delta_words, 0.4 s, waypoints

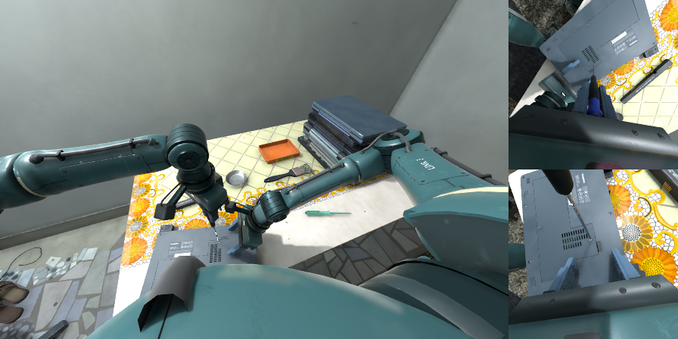R -69 535 227, -57 82 -5, -10 -1 99, 66. L -109 383 227, 0 100 0, -76 0 65, 17. Base. Head -20 45. Camera 574, 0 71 71, 100 0 0

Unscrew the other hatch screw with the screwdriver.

R down 3 tipaway 0 open 1 L left 3 down 4 away 1 ccw 57 close 17 B500500500
